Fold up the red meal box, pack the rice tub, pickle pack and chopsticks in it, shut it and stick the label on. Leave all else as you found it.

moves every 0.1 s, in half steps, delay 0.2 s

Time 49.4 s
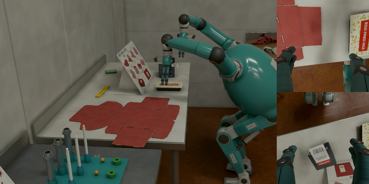C521 R575644816499600500465499406126t500425646i512574647m488574647e614606876 L538659715500600500535500594126t500575645i512426647m488426647e601615676

hold
R500496500 L500496500
R502486499e487510500 L502486499e497494497
R502474499e482510500 L502474499e499484496
R500466500e485498497 L500464500e497472497
R501456502e488488494 L501458502e500464500
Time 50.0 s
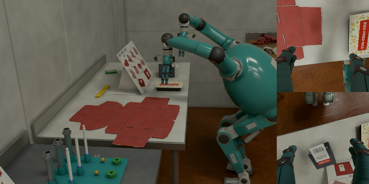C521 R575642816499600500465499406126t500425646i512574647m488574647e613607876 L538658715500600500535500594126t500575645i512426647m488426647e601615676

R502448499e490482490 L500448500e503454503
R502448499501500502500e494476489 L500446500e505450506
R500454500e496474493 L498452501501500502500e507450505
R500458500e498472494 L500458503e507452505
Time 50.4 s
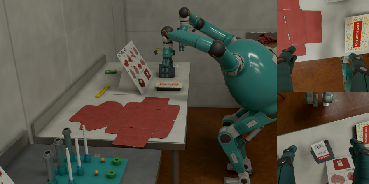C521 R576633816499600500465499406126t500425646i512574647m488574647e610604875 L539648715500600500535500594126t500575645i512426647m488426647e600607676

R500458500e499472493 L500458500e507452505
R500460500e499472493 L500462500e507454505
R500462500e501472494 L500460500e505452506
R500462500e502468496 L500460500e507452505
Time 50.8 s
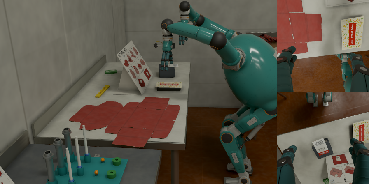C521 R576621816498600500465499406126t500425646i512574647m488574647e610598873 L539637714500600501535500594126t500575645i512426647m488426647e602596677

R500460500e505464496 L500460500e507450505
R500456500e506460495 L501456502e508446506
R500456500e506458495 L501456502e509444508
R502458499e509458495 L498458501e509444508
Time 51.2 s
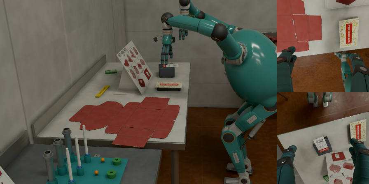C521 R576612816498600500465500406126t500425646i512574647m488574647e610591872 L539628714500600501535499594126t500575645i512426647m488426647e603585679

R500458500e509458495 L498458501e508444509
R499458498e509458495 L498458501e510442510
R500462500e509462495 L500462500e509440511
R498472501e510464500 L498472501e509440511
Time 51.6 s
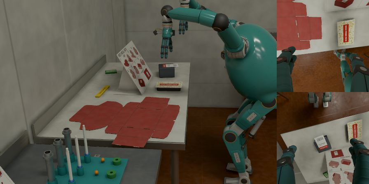C521 R576603816498600500465500406126t500425646i512574647m488574647e612581871 L539618715500600501534500594126t500575645i512426647m488426647e605572681

R496484501499500498500e508474501 L497484503e504452512
R496498501 L498498501499502498500
L499504498
R500500500
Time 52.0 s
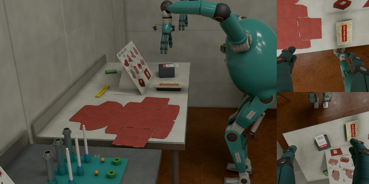C521 R575597816499600500465499406126t500425646i512574647m488574647e614574870 L539613715500600500535500594126t500575645i512426647m488426647e606560684

L500494500
hold
hold
B500501500
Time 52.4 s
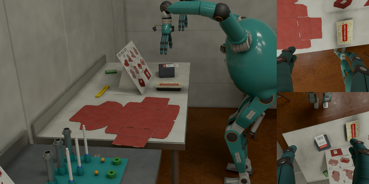C521 R575598816499600500465499406126t500425646i512574647m488574647e614574870 L538614715501600500535500594126t500575645i512426647m488426647e606560684

B499503501
B499505501
B498508501
B498510502
B497512503
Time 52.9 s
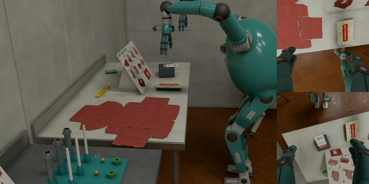C521 R575598815499600500465499406126t500425646i512574647m488574647e614574869 L538614713500600500535500594126t500575645i512426647m488426647e606560683

B496515503
B496517503
B496519503
B495521504
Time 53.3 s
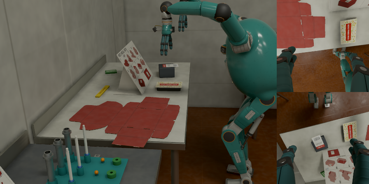C521 R574598809499600500466499406126t500425646i512574647m488574647e612574863 L538614707500600500534500594126t500575645i512426647m488426647e606560677

B494523505
B494525505
B494527505
B493529505
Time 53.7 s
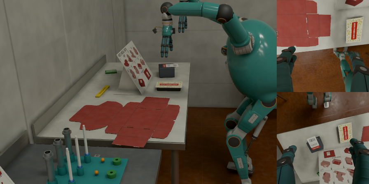C521 R573598800499600500467499406126t500425646i512574647m488574647e610574853 L538614698500600500533500594126t500575645i512426647m488426647e606560667

B493530506
B493531506
B492533506
B491535507
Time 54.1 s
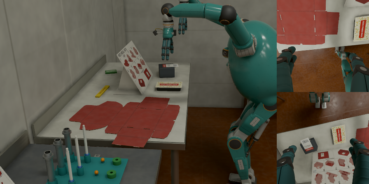C521 R571598784499600500469499405126t500425646i512574647m488574647e608574839 L538614681500600500532500595126t500575645i512426647m488426647e607560653

B491536507
B491536507
B491537507
B491538507
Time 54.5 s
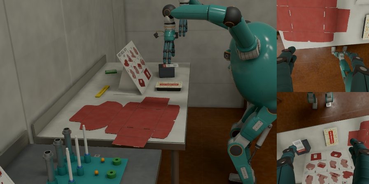C521 R569598766499600500471499404126t500425646i512574647m488574647e605574822 L538614662500600500530500595126t500575645i512426647m488426647e608560636

B491539507
B491539508
B491540508
B490540508
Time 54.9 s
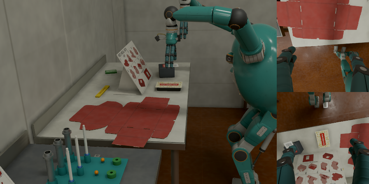C521 R567598747499600500473499404126t500425646i512574647m488574647e602574803 L539613642500600500528500596126t500575645i512426647m488426647e609560617

B490540508
B490539508
B491539507
B491539507
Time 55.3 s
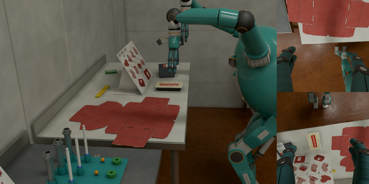C521 R566598729499600500475499403126t500425646i512574647m488574647e599574783 L540614624500600500526500597126t500575645i512426647m488426647e611560598

B491539507
B491538507
B491537507
B491536507
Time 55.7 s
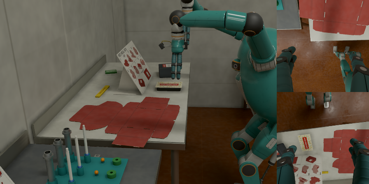C521 R565598708499600500477499403126t500425646i512574647m488574647e597574764 L541614603500600500523500597126t500575645i512426647m488426647e613560579

B491535507
B492534507
B492533506
B493531506
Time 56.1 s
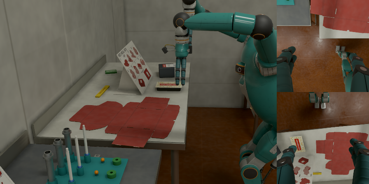C521 R565598687499600500479499402126t500425646i512574647m488574647e596574746 L544614581500600500521500598126t500575645i512426647m488426647e615560561

B493529506
B493527506
B494526505
B495524504
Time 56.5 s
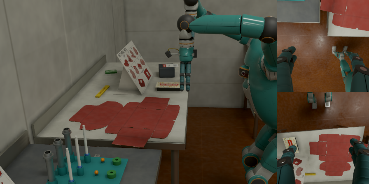C521 R565598672499600500481499402126t500425646i512574647m488574647e595574730 L546614566500600500519500598126t500575645i512426647m488426647e618560545

B495522504
B495520504
B495519504
B496516503
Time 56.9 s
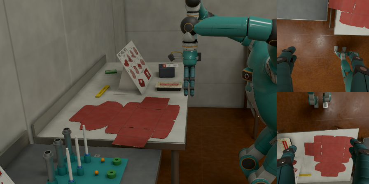C521 R565598658499600500482499402126t500425646i512574647m488574647e594574718 L547614551500600500518500598126t500575645i512426647m488426647e620560534

B497514502
B498511502
B498509502
B498507501
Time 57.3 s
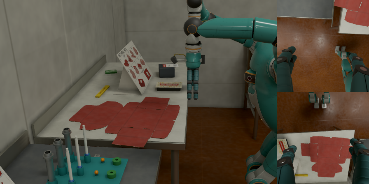C521 R566598650499600500483500401126t500425646i512574647m488574647e594574710 L549614543500600500517500599126t500575645i512426647m488426647e621560526

B499504501
hold
hold
hold
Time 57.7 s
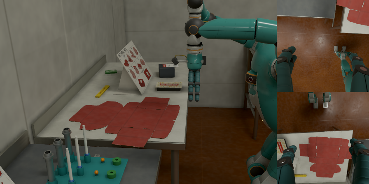C521 R566598646499600500484500401126t500425646i512574647m488574647e594574706 L550614539500600500516500599126t500575645i512426647m488426647e622560522

hold
hold
hold
L499500496
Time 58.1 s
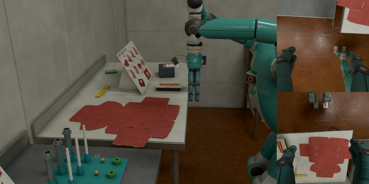C521 R566598646499600500484499401126t500425646i512574647m488574647e594574706 L550613539500600500516500599126t500575645i512426647m488426647e622560522

L498502488500496503500
L495504478502492506500
L493506469504490507500
L491510461502488509500e512514480
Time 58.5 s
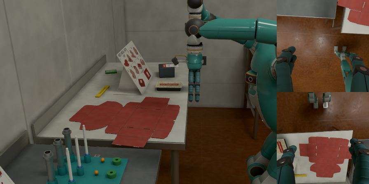C521 R566598646499600500484499401126t500425646i512574647m488574647e594574706 L549614538500600500515500599126t500575645i512426647m488426647e622560522

L489514455503486510500e515518477
L486518452504484512500
L484526449504482512500
L481534448504482512500
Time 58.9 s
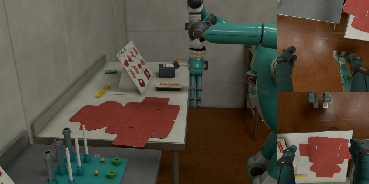C521 R566598646499600500484499401126t500425646i512574647m488574647e594574706 L548615531494600502508499600126t500575645i512426647m488426647e625564517

L478544451506482513500
L471550459506482513500
L468558470507484512500e494552474
L462566482506488511500
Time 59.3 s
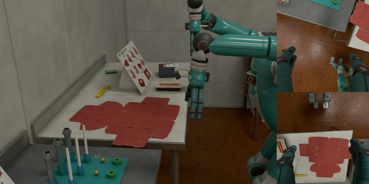C521 R566598646499600499484499401126t500425646i512574647m488574647e594574706 L543623519483598505493494600126t500575645i512426647m488426647e627574509

L455570498506490511500e475566482
L448574512506492511500e470558491
L438570532506496511500e459556500
L435568550504500512500e451558506
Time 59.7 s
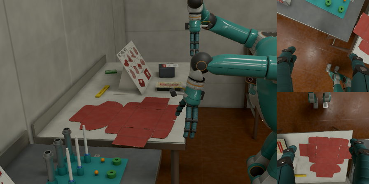C521 R566598646499600500484499401126t500425646i512574647m488574647e594574706 L535638515475596508484488598126t500575645i512426647m488426647e624587504

L432560568502504512500e447554515
L431552583500506513500e439544524
L429540597499510514500e440534531
L434530608499512514500e438524538
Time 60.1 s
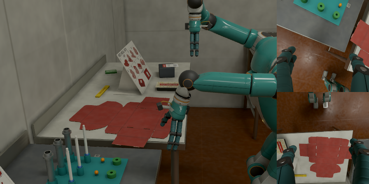C521 R566598646499600500484499401126t500425646i512574647m488574647e594574706 L520652526467594511485483597126t500575645i512426647m488426647e613600505

L437520616497514515500e437518543
L440508619495516517500e438512548
L445498620494518518500e441504551
L454490618494518518500e451496550
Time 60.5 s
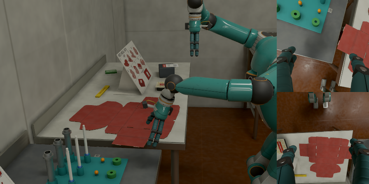C521 R566598646499600500484499401126t500425646i512574647m488574647e594574706 L505659550459590513496484599126t500575645i512426647m488426647e599606514

L462480611494518518500e455490549
L468478603494518518500e460484548
L476482594493516516500e465484546
L479472585493514516500e473478543
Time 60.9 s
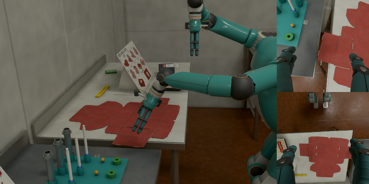C521 R566597646499600500484499401126t500425646i512574647m488574647e594574706 L494656576449585516512489599126t500575645i512426647m488426647e587605525

L486480571494512512500e478484536
L490484557496510511500e483490527
L493484545498508510500e490492519
L496488529498506507500e491488518
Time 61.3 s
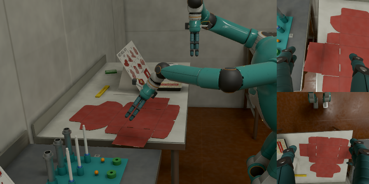C521 R566598646499600500484499401126t500425646i512574647m488574647e594574706 L489652595442579517524496597126t500575645i512426647m488426647e580602535

L498492517498504504500e498494507
Le500502500
hold
hold
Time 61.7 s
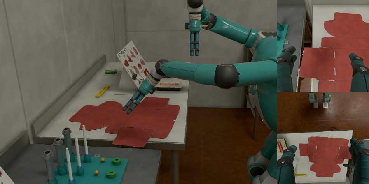C521 R566598646499600500484499401126t500425646i512574647m488574647e594574706 L488649602438577519528499596126t500575645i512426647m488426647e578600538

hold
R472534526499500508500t500505500i500495500m500495500e512494540 L471534508500500503500t500495500i500505500m500505500
R444568551497500515500t500512500i500488500m500488500e521490570 L441568517501498507500t500488500i500512500m500512500
R429580565497502518500e518506573 L431584523502498509500t500488500i500512500m500512500
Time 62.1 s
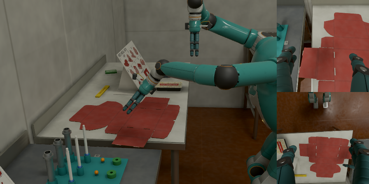C521 R566598646499600500484499401126t500425646i512574647m488574647e594574706 L488649602438576519529499596126t500575645i512426647m488426647e578600538

R431578564495502519500t500510499i500489499m500489499e509526565 L431582520502500509500t500490500i500511500m500511500
R434576559496500521500t500507499i500489499m500489499 L431578517502500512500t500493500i500511500m500511500
R434578559496500521500t500506500i500489500m500489500 L439576517500498510500t500494500i500511500m500511500
R433578560495502519500t500506500i500488500m500488500 L462548510t500495500i500511500m500511500
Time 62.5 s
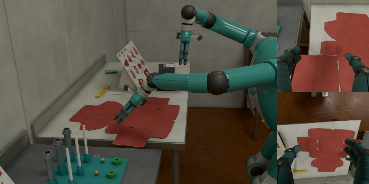C521 R552614658486599498483495402107t500437646i512561647m488561647e597576721 L474665606434573519528500596107t500563646i512439647m488439647e572610550

R433578563495502519500t500506500i500487500m500487500 L485516504t500494500i500511500m500511500
R434578559496500521500t500507500i500488500m500488500 L497500500501500502500t500493500i500511500m500511500
R434578559496500521500t500508500i500495500m500495500 L501502502501500502500t500492500i500511500m500511500
R433578560495502519500t500509500i500495500m500495500 L500502500t500491500i500505500m500505500
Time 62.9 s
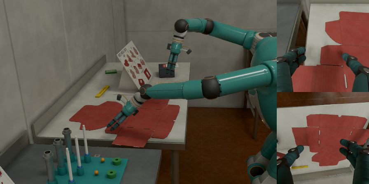C521 R537631672472596495484490402086t500445645i512547647m488547647e598587732 L466675608431570519527501596087t500556646i512451647m488451647e570618560

R433580560495502519500t500509500 Lt500491500i500504500m500504500
R434580562496500521500t500509500 Lt500491500
R433578560496500521500t500504500i500494500m500494500 Lt500501500i500503500m500503500
R433578560496502521500t500502500i500499500m500499500 Lt500491499i500510499m500510499
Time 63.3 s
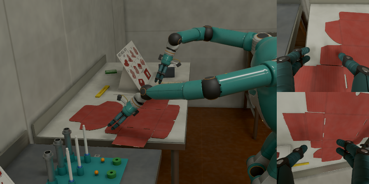C521 R521648685458591492485485402069t500454645i512540646m488540646e600599739 L466675609431570519527500596069t500546646i512460647m488460647e570618560

R432578558496502521500t500506500i500495500m500495500 Lt500498500i500501500m500501500
R432580558495502519500t500502500i500501500m500501500 Lt500487498i500507499m500507499
R439574555497502518500 Lt500500499i500496500m500496500
R463546533497500513500t500499500 Lt500501500i500496500m500496500
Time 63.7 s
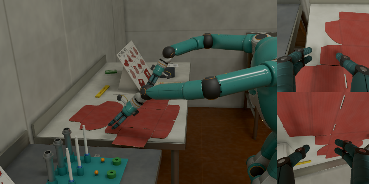C521 R506665698445583491487481403060t500459646i512537647m488537647e601611742 L466675609431570519527500596056t500539646i512466646m488466646e570618560

R486514511499500506500
Ri500501500m500501500
hold
L500500500
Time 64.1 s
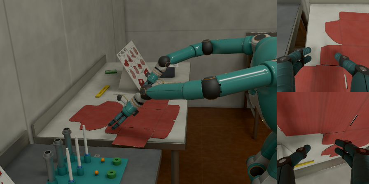C521 R498676706438578489489478403059t500461646i512537646m488537646e601619740 L466675609431570519527500596058t500538645i512463647m488463647e570618560

hold
hold
L498500501
hold
hold
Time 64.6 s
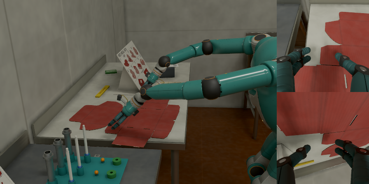C521 R498675706438578490489478403059t500461646i512538646m488538646e601619740 L466675609431570519527500596060t500539646i512462647m488462647e570618560

hold
R497510503 L495510504
R489530509 L489530512
R489540512 L489542512
R497532505 L497538505
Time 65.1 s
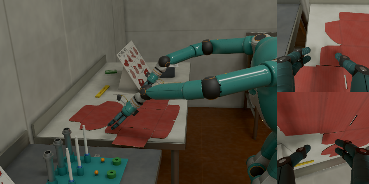C521 R497675706438578490489478403059t500461646i512538646m488538646e601619740 L465675609431570519527500596060t500539646i512462647m488462647e570619561

R503518500 L502524499
R503506500 L502512496
R503504500 L500506500
R501504502499502498500
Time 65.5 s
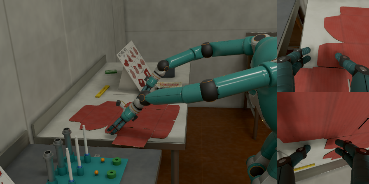C521 R496682707438578490489478403059t500461645i512538646m488538646e601623738 L464684610431570519527500596060t500539646i512462647m488462647e569624566

hold
hold
hold
L500500500
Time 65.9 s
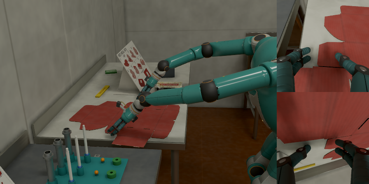C521 R496682707438578490488478403059t500461645i512538646m488538646e601623738 L464684610431570519527500596060t500539646i512462647m488462647e569624566

Rt500499500 L500502500
L500504500
L500504500
hold
Rt500498500
hold
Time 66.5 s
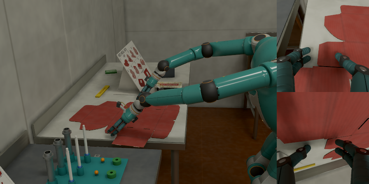C521 R496682707438578490488478403059t500461645i512538646m488538646e601623738 L464685610431570519527500596060t500539646i512462647m488462647e570624566

hold
R506504498t500498501 L504500499
R515504496 L513500494500502500500
R526504494 L530500489499502498500
R538504492499498498500 L550502488499498496500
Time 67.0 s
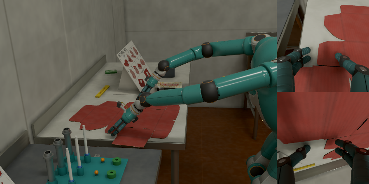C521 R497682707438578490488478403060t500460645i512538646m488538646e601623739 L465685610431570520528500596060t500539646i512462647m488462647e570624566

R548504492499498496500 L562504488498496491500
R556504493498498494500 L570506487498498488500
R559504490498496494500 L571506486498498488500
R559504490501496494500t500500499 L571506486500496487500
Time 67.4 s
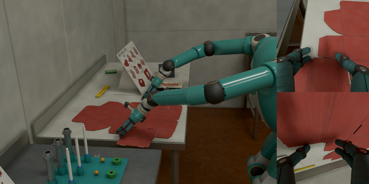C521 R505682705439579489489478403060t500460646i512538646m488538646e604622744 L476685608434572518527500596060t500539646i512462647m488462647e572621554

R559504490501496494500 L571506486500496487500
R559504490498496494500 L571506486500496487500
R559502490498496494500 L572506487499496486500
R559502490501496494500 L572506487499496486500
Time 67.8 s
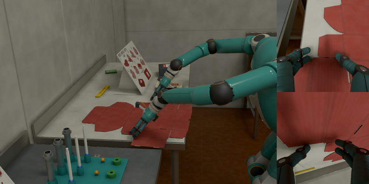C521 R518682703442580487492479403060t500461645i512538646m488538646e610621751 L492685605439577516524499597060t500539646i512462647m488462646e576618543

R559504490501496494500 L570506487500496487500
R558502492t500500501 L570506487500496487500
R558502492499498496500 L572506487500496487500m500501501
R558504489499496493500 L572506487500496487500
